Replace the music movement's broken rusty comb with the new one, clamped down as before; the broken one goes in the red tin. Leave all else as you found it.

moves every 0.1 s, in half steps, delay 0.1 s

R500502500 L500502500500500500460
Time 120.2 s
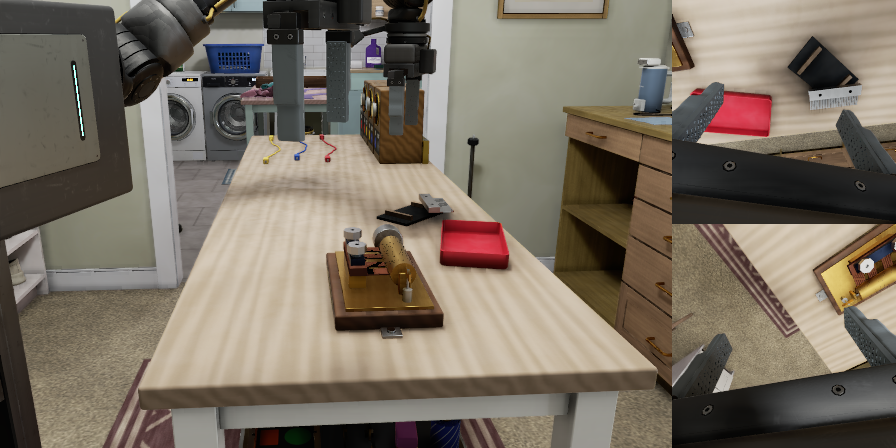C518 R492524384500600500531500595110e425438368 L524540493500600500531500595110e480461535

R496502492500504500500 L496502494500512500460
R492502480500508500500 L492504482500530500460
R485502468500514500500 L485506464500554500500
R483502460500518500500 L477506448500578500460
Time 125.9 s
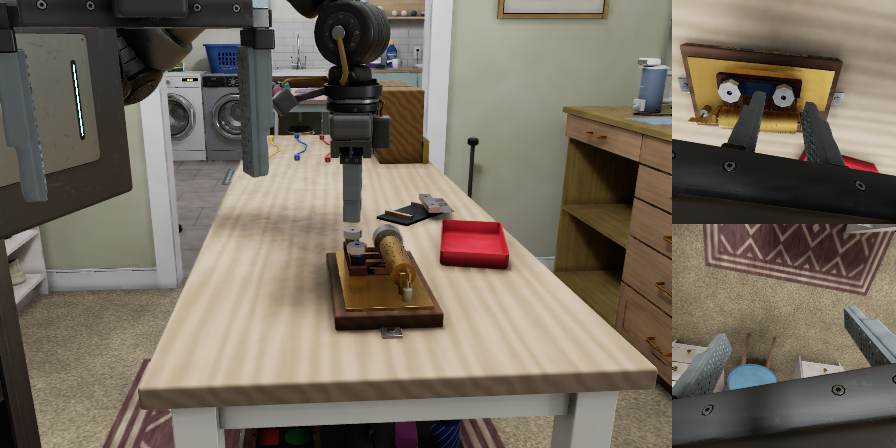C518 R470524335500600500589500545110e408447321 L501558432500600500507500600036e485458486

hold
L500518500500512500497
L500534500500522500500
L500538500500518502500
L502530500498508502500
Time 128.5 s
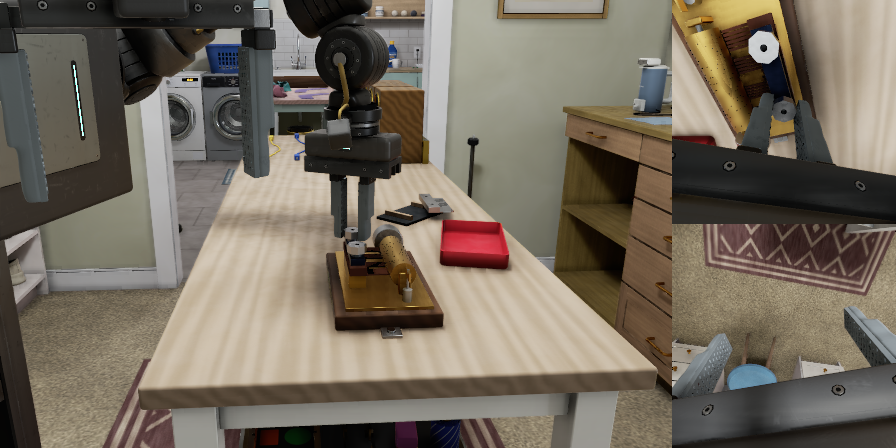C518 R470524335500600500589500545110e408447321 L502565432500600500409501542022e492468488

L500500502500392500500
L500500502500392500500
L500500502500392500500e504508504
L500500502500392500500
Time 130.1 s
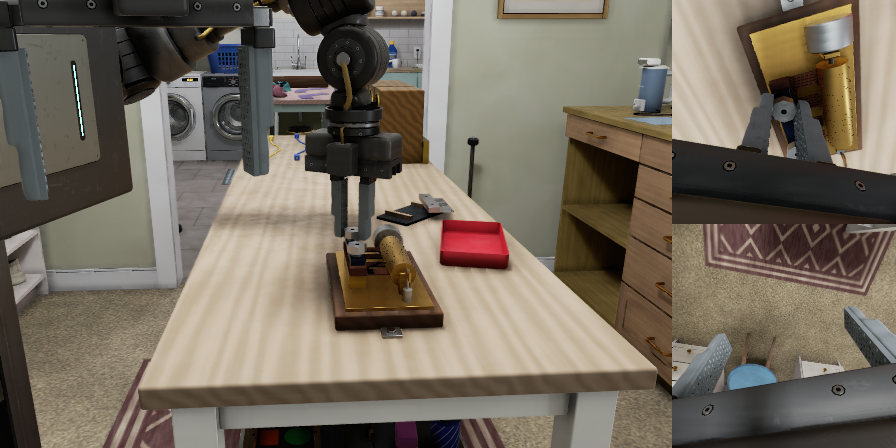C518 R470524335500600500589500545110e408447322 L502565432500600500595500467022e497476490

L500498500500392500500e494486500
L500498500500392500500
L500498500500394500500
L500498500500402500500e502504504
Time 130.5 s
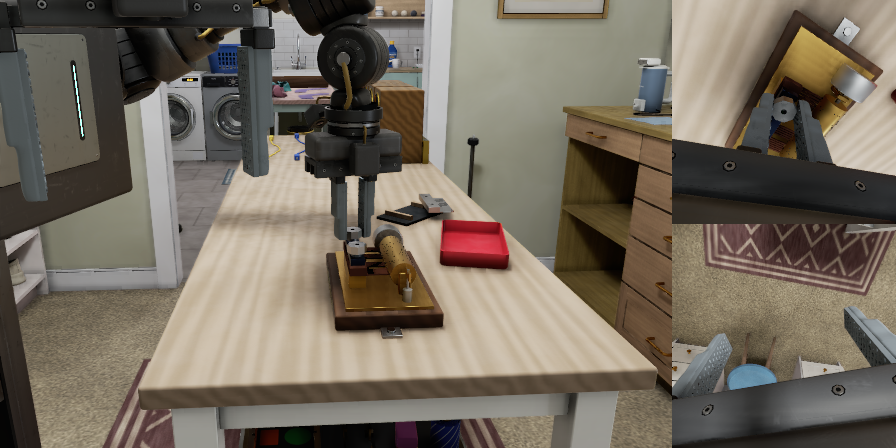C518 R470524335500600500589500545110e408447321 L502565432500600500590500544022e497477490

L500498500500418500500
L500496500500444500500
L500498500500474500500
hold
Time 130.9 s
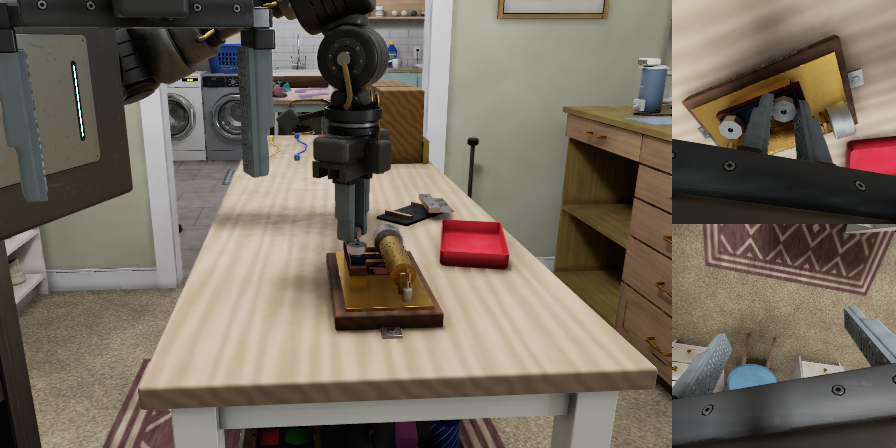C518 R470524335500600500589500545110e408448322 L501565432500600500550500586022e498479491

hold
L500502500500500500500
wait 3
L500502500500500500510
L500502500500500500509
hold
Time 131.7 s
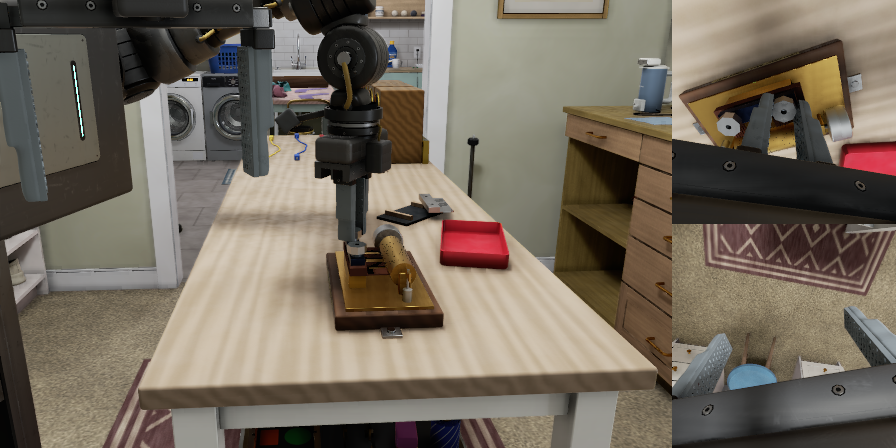C518 R470524335500600500589500545110e408448321 L501565432500600500547500588022e498479491

hold
L500502502500502500500
L500500502500522500500
L502498502500548500500
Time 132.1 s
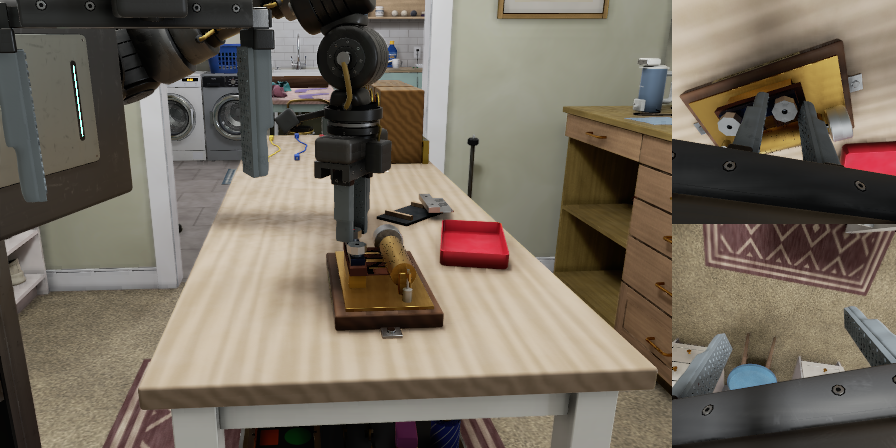C518 R470524335500600500589500545110e408448321 L501565432500600500548500588031e498479491

L502500500500576500500
L500502500500594500500e490480496
L500502502500606500500
L500502502500608500500
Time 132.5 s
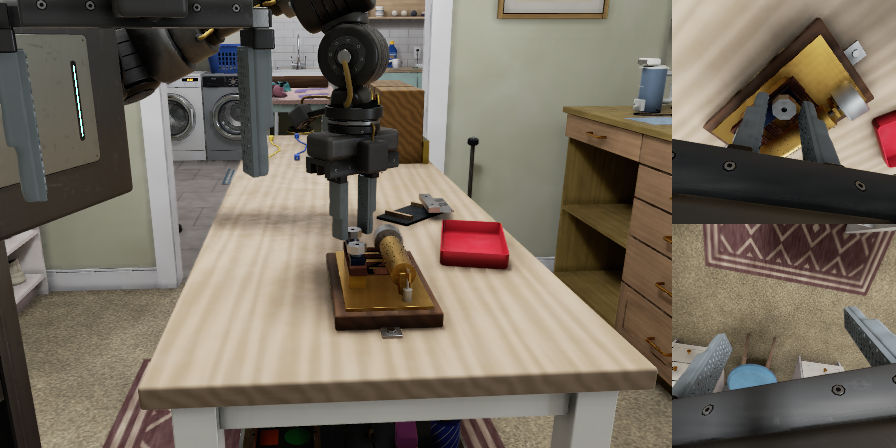C518 R470524335500600500589500545110e408448322 L502564432500600500584500555031e497477490

L500502502500608500500e490478496
L500502500500608500500
L500502500500606500500
L500504500500606500500e488480496
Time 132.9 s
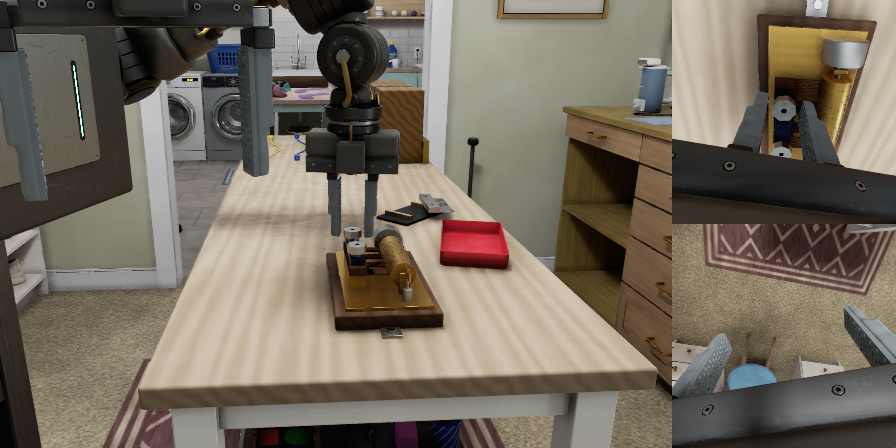C518 R470524335500600500589500545110e408447322 L502564432500600500598500478031e495473490

L502502500500608500500
L502502502500606500500
L500502502500606500500
L500502502500608500500e486476494
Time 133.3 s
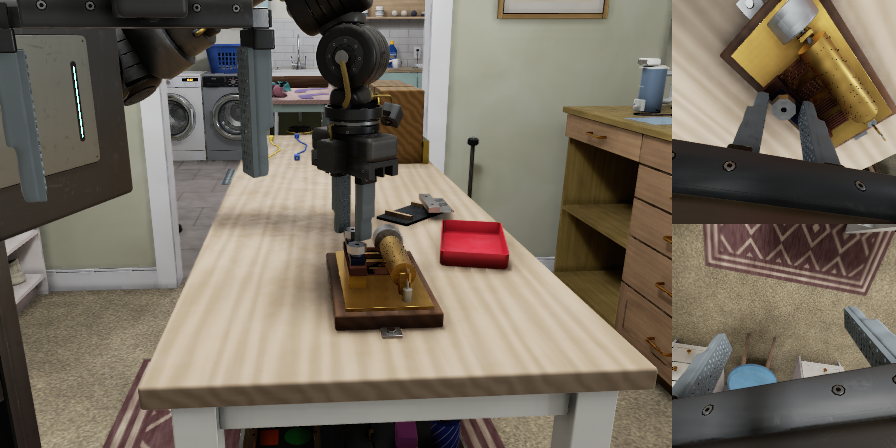C518 R470524335500600500589500545110e408448322 L502564432500600501554501416031e493470488

L500502500500608500500
L500502500500606500500
L500502500498608500500e486480496
L500502502500606502500
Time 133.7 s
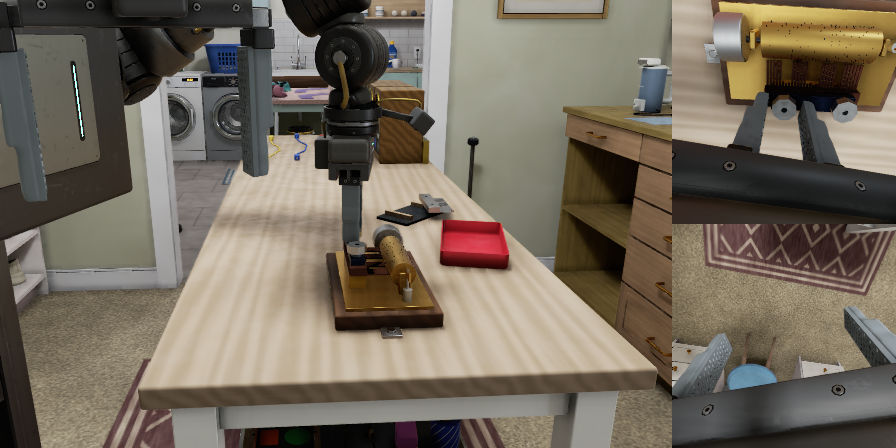C518 R470524335500600500589500545110e408448322 L502564432500600501488501401031e491467487

L500504502500606500500
L502502500500606500500e500496502
L500502500500608500500
L502504500500606500500e502500504
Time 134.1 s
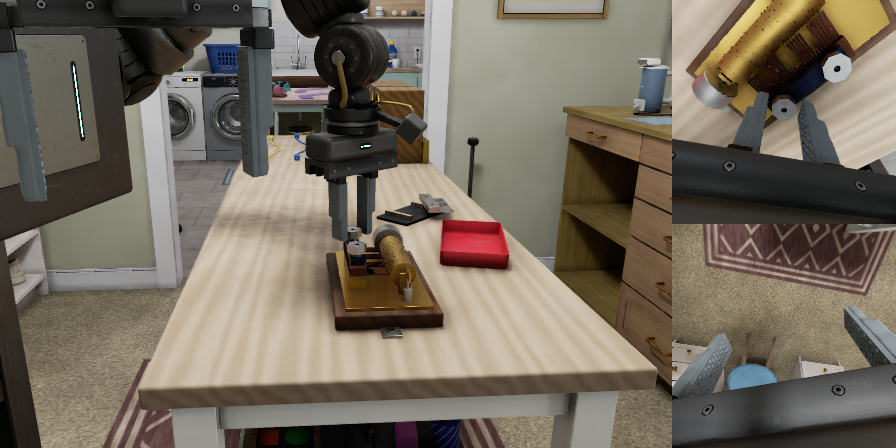C518 R470524335500600500589500545110e408447322 L501564432500600500416501446031e489464486

L500504500500608500500
L500502500500608502500
L500502500500608502500e498498504
L500502502500608500500
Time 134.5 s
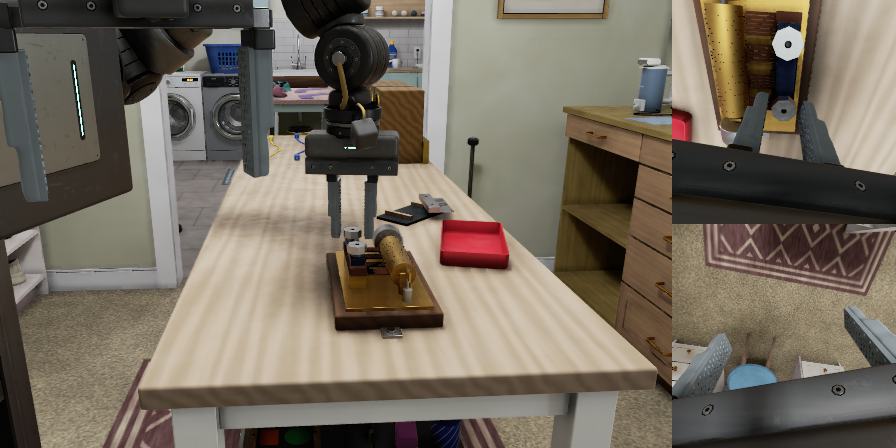C518 R470524335500600500589500545110e408447321 L502565432500600500402500521031e489464485

L502504502500606500500e498496504
L502502500500608500500e502502506
L500502500500606500500
L500502500500606500500
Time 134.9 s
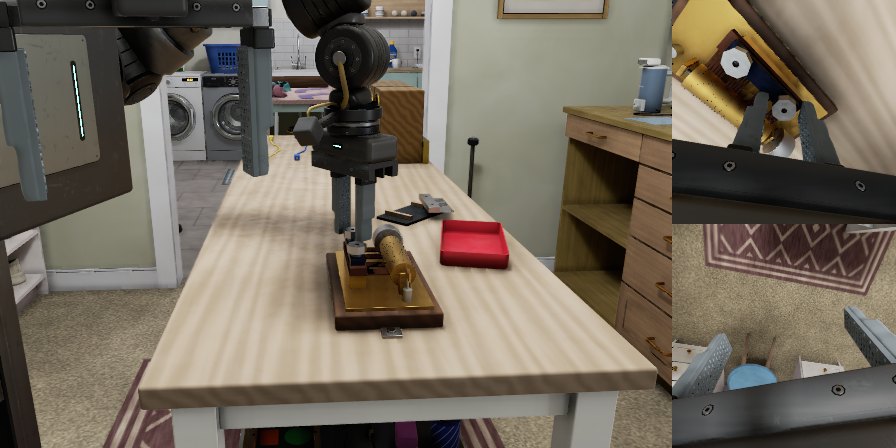C518 R470524335500600500589500545110e408448322 L502565432500600500446500584031e490465486

L500502502500592500500
L500504502500574502500
L500502500500546502500
hold
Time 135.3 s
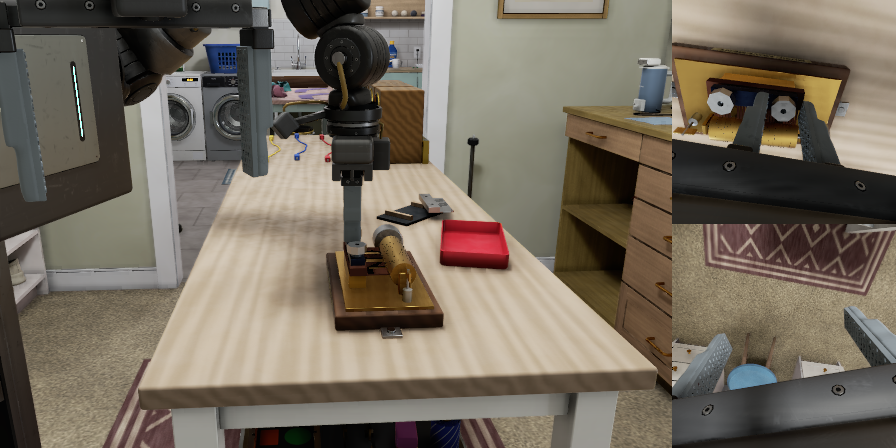C518 R470524335500600500589500545110e408448322 L501565432500600500510500600031e488463485

hold
L500502502500500500500
hold
L500502502500500500485
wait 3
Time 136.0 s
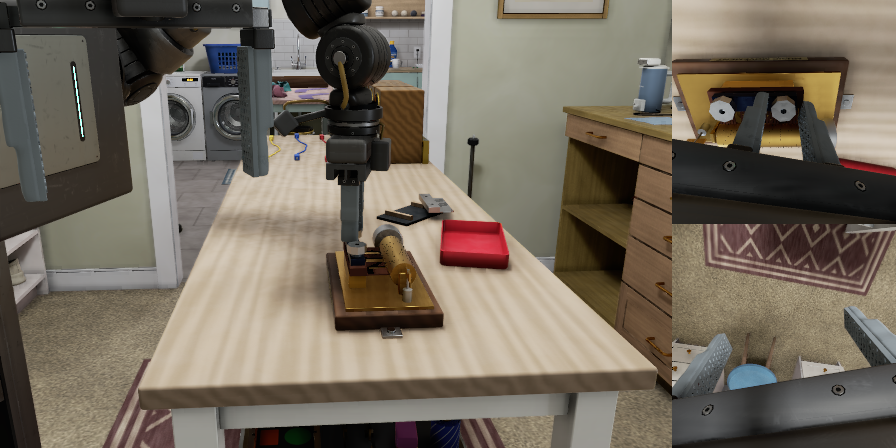C518 R470524335500600500589500545110e408448322 L501565432500600500518500598031e488463485

hold
hold
L500502500500498500500
L500502500500478500492
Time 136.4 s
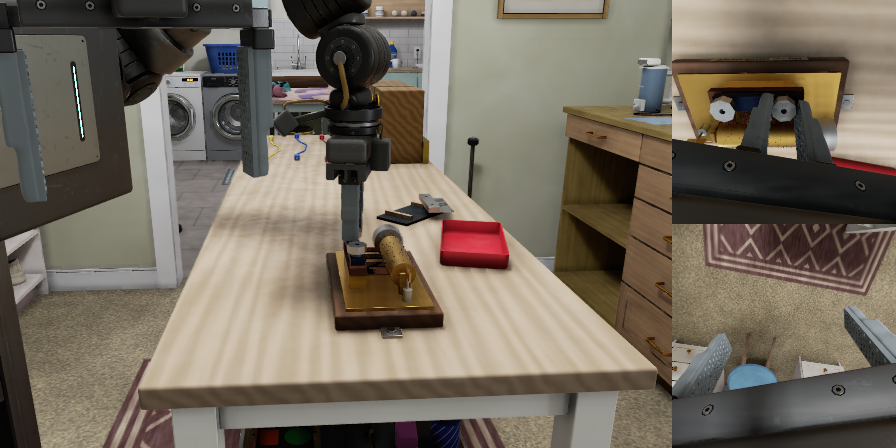C518 R470524335500600500589500545110e408448322 L501565432500600500518500598022e488463485

L500502500500452500500
L500502500500426500500
L500502500500406500500
L500502500500396500500e508508508
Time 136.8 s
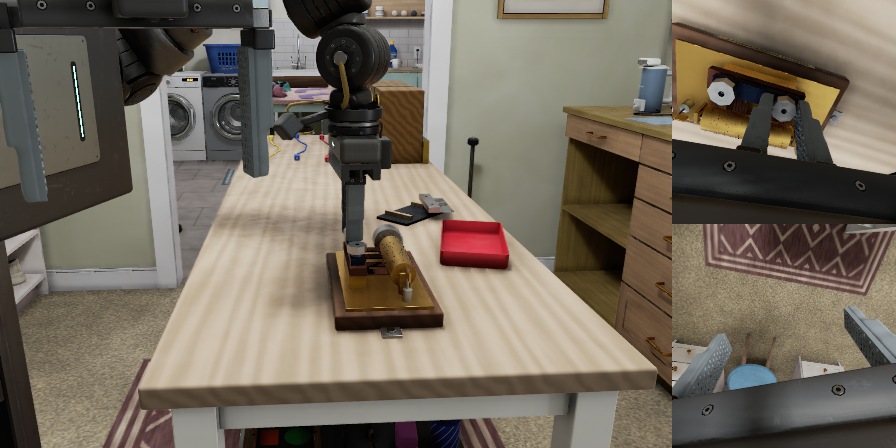C518 R470524335500600500589500545110e408448322 L501565432500600500477500597022e489464486

L500502502500394500500
L500502502500394500500
L500502502500392500500
L500502502500392500500
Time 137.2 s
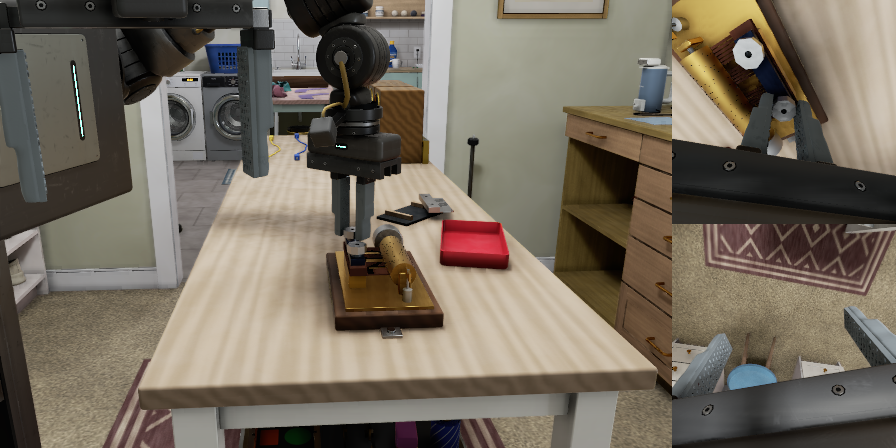C518 R470524335500600500589500545110e408447321 L502565432500600500416500553022e492467488

L500500502500394500500e504508504
L500500502500392500500
L500500502500392500500
L500500502500392500500
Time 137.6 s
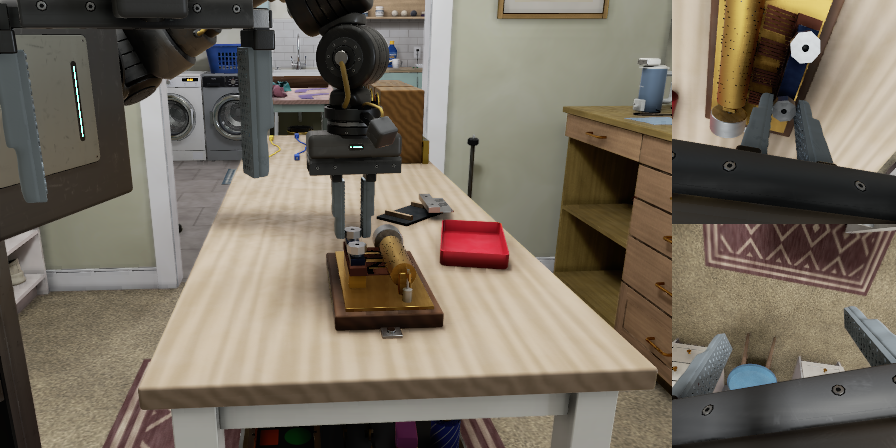C518 R470524335500600500589500545110e408448322 L502565432500600499402500478022e494471489

L500500502500392500500
L500500502500392500500e504506502
L500500502500392500500
L500500502500392500500
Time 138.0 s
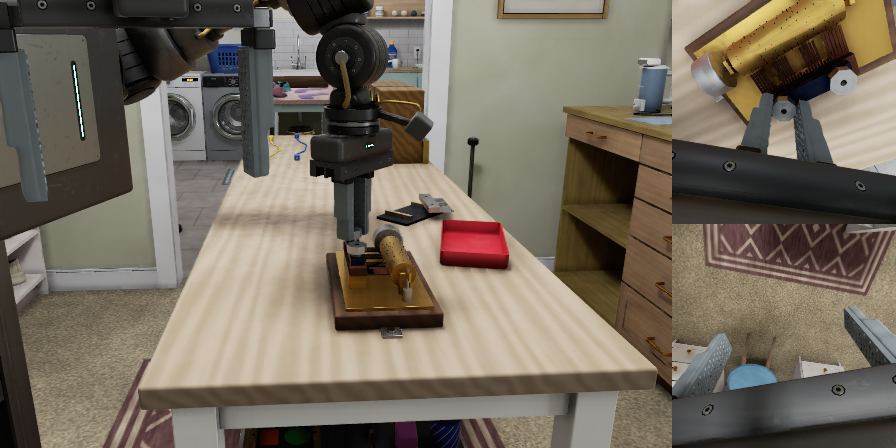C518 R470524335500600500589500545110e408447322 L502565432501600500447500415022e496474490

L500500502500394500500
L500500502500394500500e496494498
L500500502500392500500e492486496
L500500500500392500500
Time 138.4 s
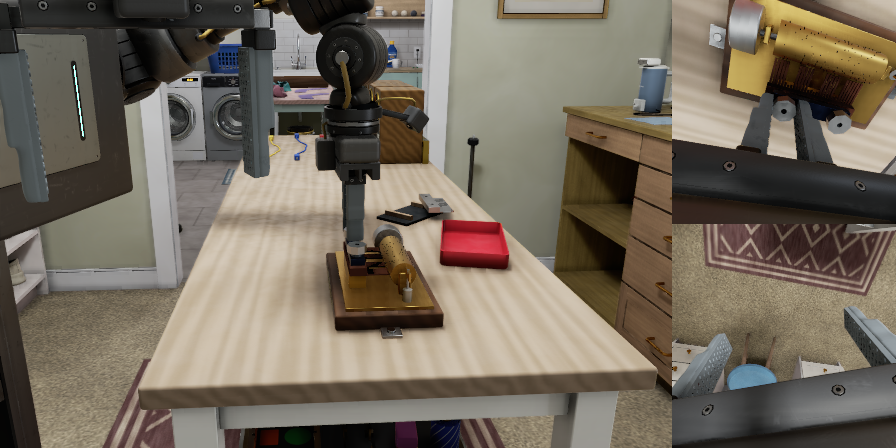C518 R470524335500600500589500545110e408448321 L502565432501600500522500402022e497476490

L500498500500392500500e500498500
L500498500500392500500e494486498
L500498500500392500500
L500498500500392500500e500500502
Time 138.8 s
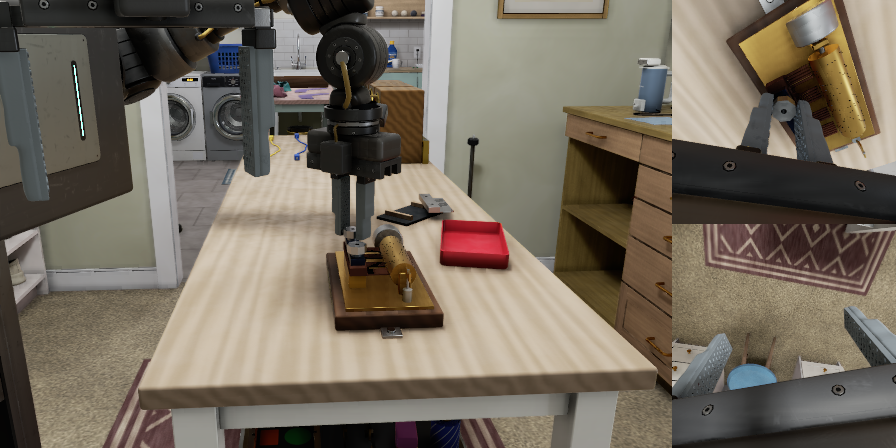C518 R470524335500600500589500545110e408447322 L502565432500600500579500439022e496476490

L500498500500392500500e494488502
L500498500500394500500
L500498500500392500500e500500504
L500498500500394500500e500496504
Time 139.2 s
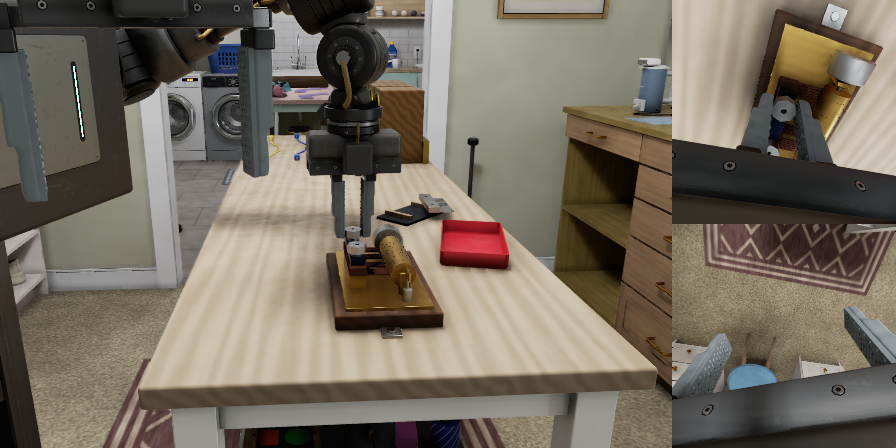C518 R470524335500600500589500545110e408448322 L502564432500600500597500522022e496476490

L500498500500394500500e494486500
L500498500500408500500
L500498500500426500500
L500498500500454500500
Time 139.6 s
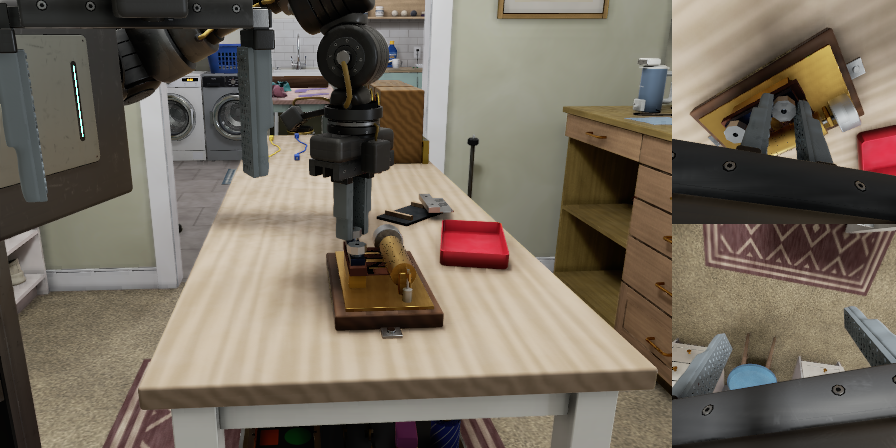C518 R470524335500600500589500545110e408448322 L502564432500600500559500581022e497476490

hold
hold
hold
L500502500500500500500
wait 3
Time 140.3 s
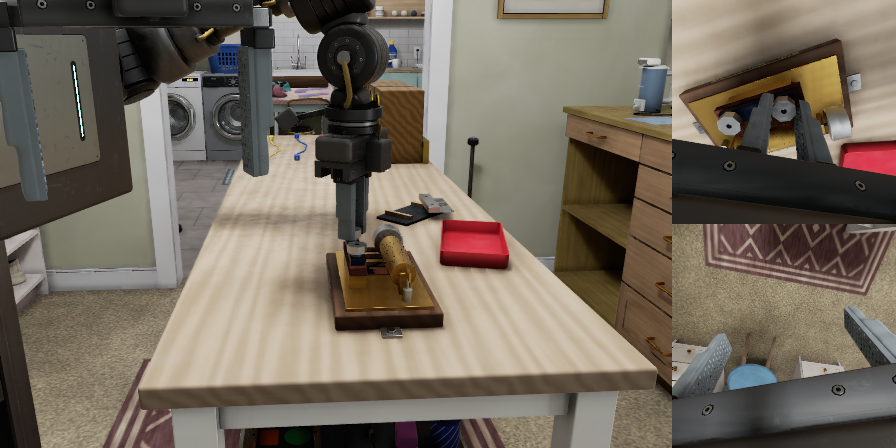C518 R470524335500600500589500545110e408448322 L501564432500600500547500588022e497478490

L500502500500500500510
L500502500500500500509
hold
hold
L500502502500506500500
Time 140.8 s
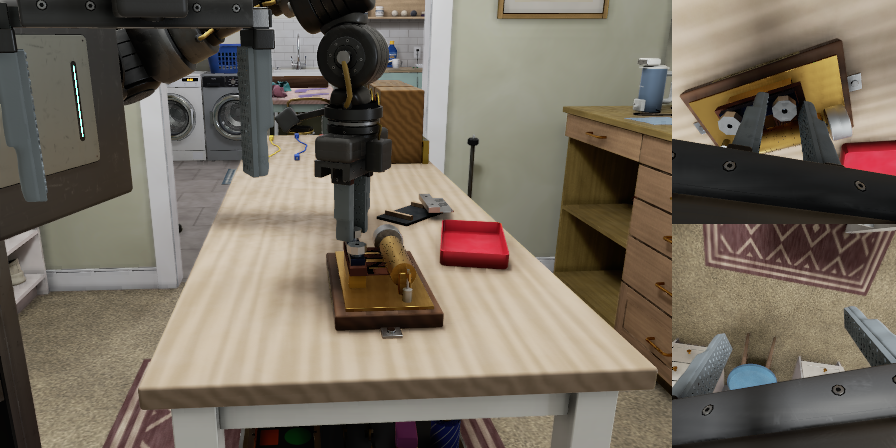C518 R470524335500600500589500545110e408448322 L501564432500600500547500588031e497478490

L500500502500530500500
L502498502500556500500
L502500500500582500500
L500502500500598500500e490478498
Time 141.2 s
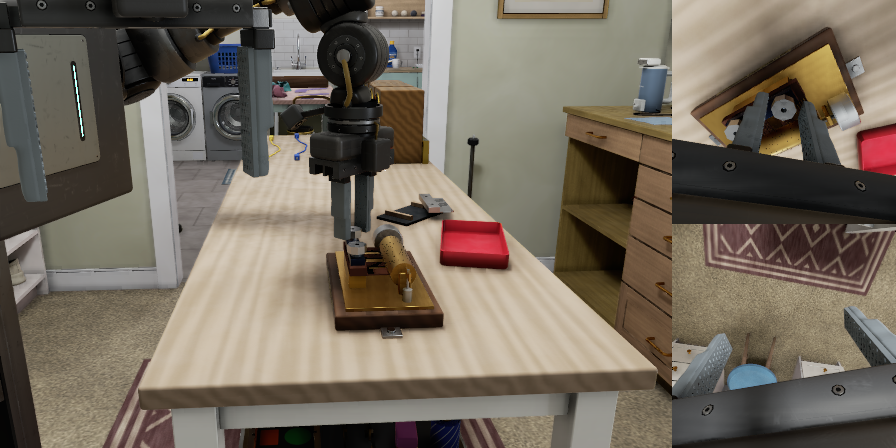C518 R470524335500600500589500545110e408448322 L502564432500600500570500571031e497477490

L500502500500606500500
L500502502500608500500
L500502502500606500500e488478498
L500502500500606500500
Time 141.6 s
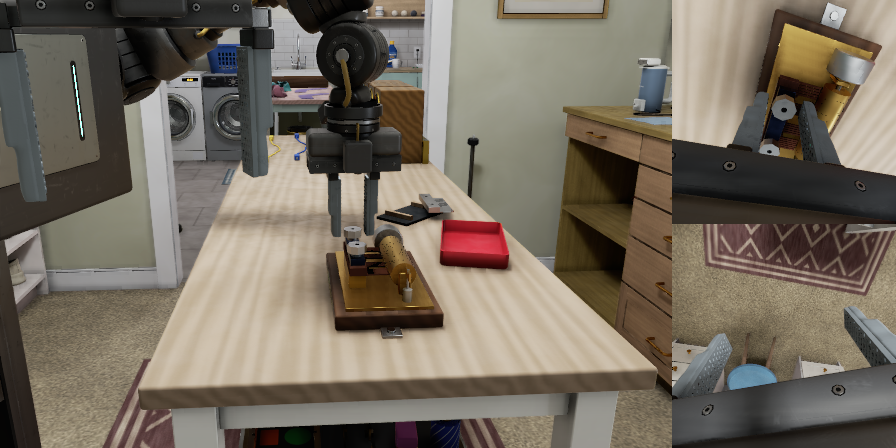C518 R470524335500600500589500545110e408448322 L502564432500600500600500502031e495474490

L500502500500608500500
L500502500500608500500e488480496
L500504502500606500500
L502504502500606500500
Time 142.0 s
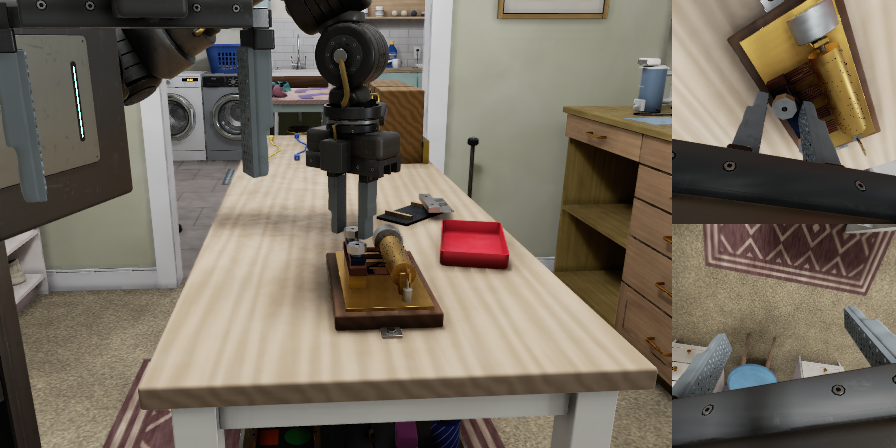C518 R470524335500600500589500545110e408448322 L501564432500600500572500431031e493470488

L502502500500606500500e488478494
L500502500500608500500
L500502500500608500500
L500502502500608500500e486480494
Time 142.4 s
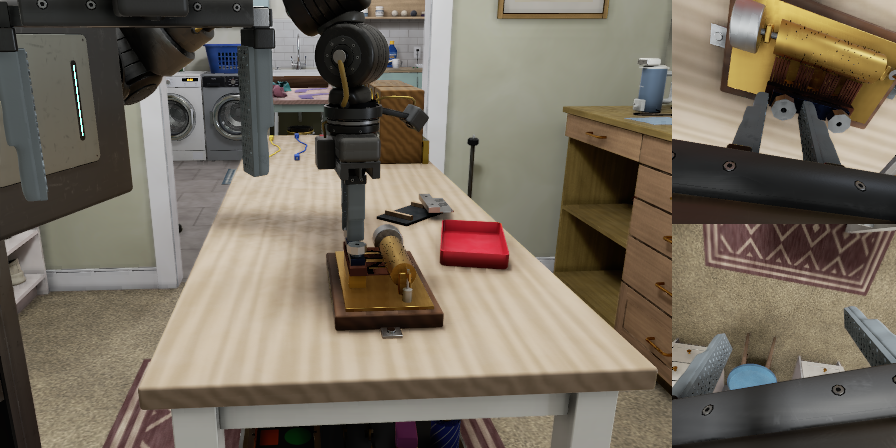C518 R470524335500600500589500545110e408447322 L502564432501600500503500400031e491466487

L500502502500608500500
L500502500500606500500e496496502
L500504500500608500500
L502504502500606502500
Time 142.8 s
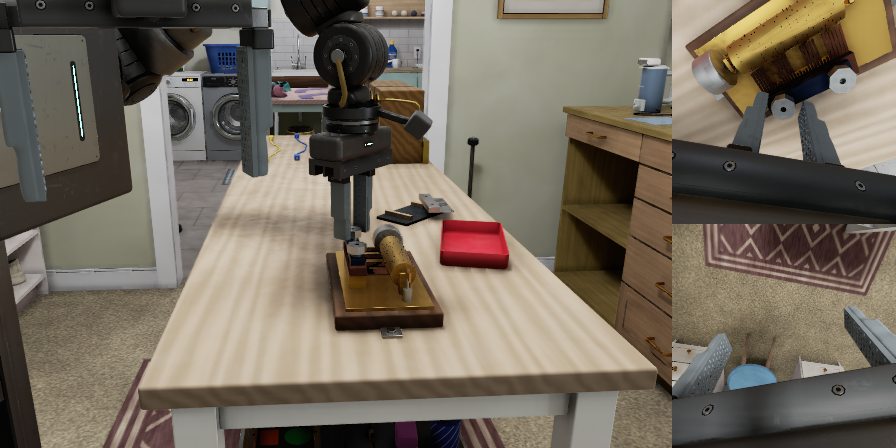C518 R470524335500600500589500545110e408448322 L501564432501600500431500428031e489464486

L502502502500606500500e500496502
L500502500500608500500
L500504500500608500500e502502504
L500502500500608500500
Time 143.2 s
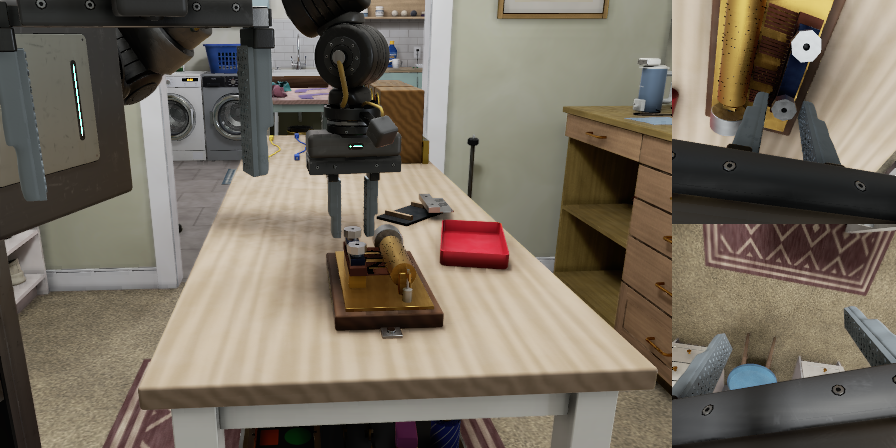C518 R470524335500600500589500545110e408447321 L502564432500600500400500498031e489464486

L500502500500606500500
L500502500500608500500e498498502
L500502502500608502500
L502504502500606502500
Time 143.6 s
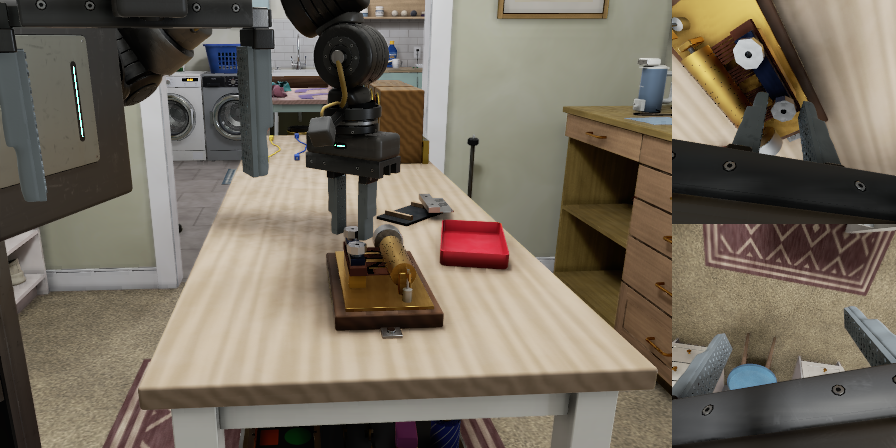C518 R470524335500600500589500545110e408448322 L501564432500600500427500569031e489464486

L502502500500608500500
L500502500500604500500
L498502500500588500500
L500502502500568500500
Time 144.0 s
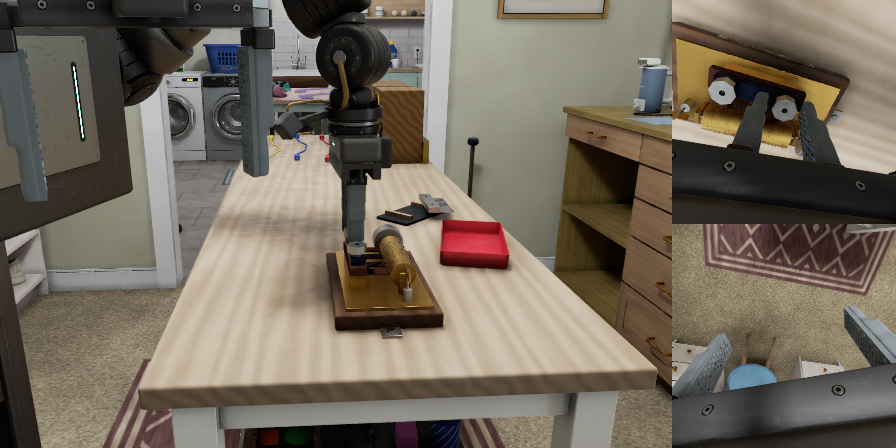C518 R470524335500600500589500545110e408448322 L502564432500600500495500600031e488462485

L500502502500536500500
hold
hold
L502502500500500500484
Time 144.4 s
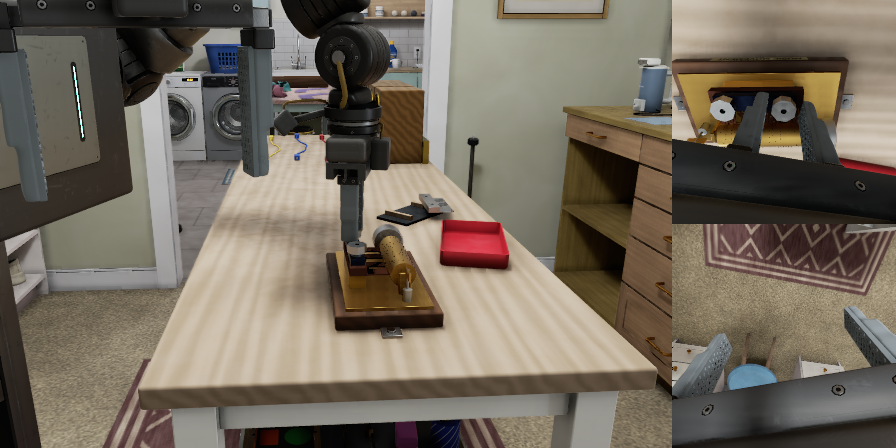C518 R470524335500600500589500545110e408448322 L501564432500600500518500598031e487461484

hold
L500504502
hold
hold
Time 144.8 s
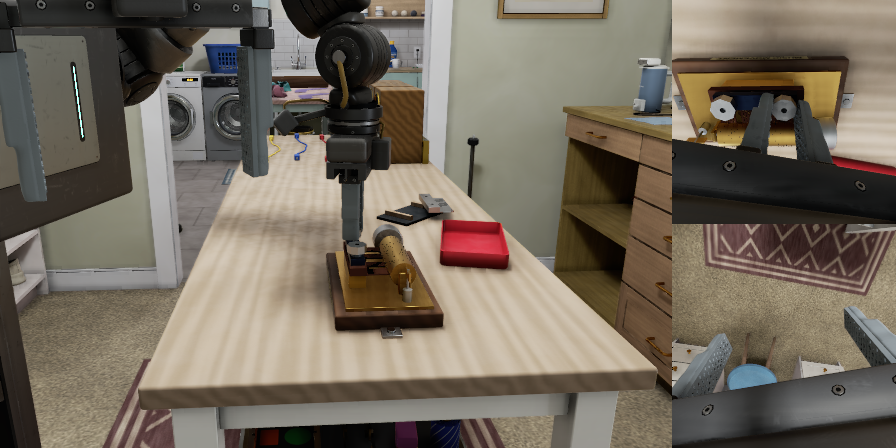C518 R470524335500600500589500545110e408448322 L502564432500600500518500598022e487461484

L500504500500484500492
L500504500500458500500
L500504500500430500500
L500504500500408500500
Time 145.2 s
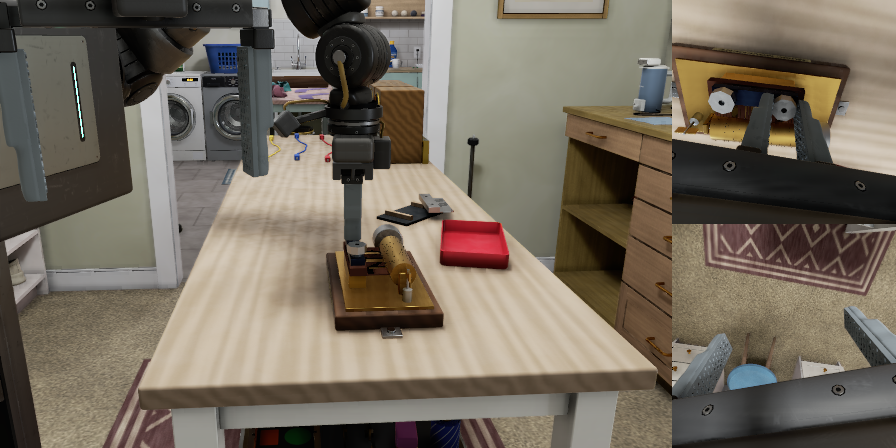C518 R470524335500600500589500545110e408448322 L502564432500600500498500600022e487462484

L500502500500396500500
L500502500500394500500
L500502500500392500500e508508510
L500502500500392500500
